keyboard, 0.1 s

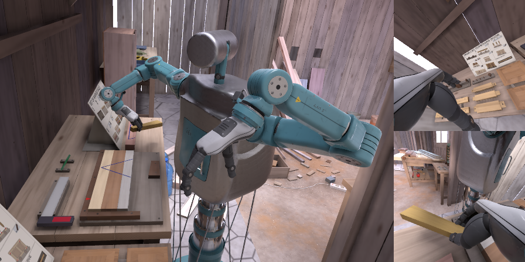R -249 644 1437, 26 87 43, 78 7 -62, 20, tips 15 30 124, 19 64 125, 4 64 125. L 59 343 530, 0 100 0, 84 0 54, 96, tips 15 12 123, 21 -106 124, 4 -106 125. Base. Camera 788, 4 41 91, 100 -9 0

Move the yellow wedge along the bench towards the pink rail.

R> d9 f9 w5 q6 x14
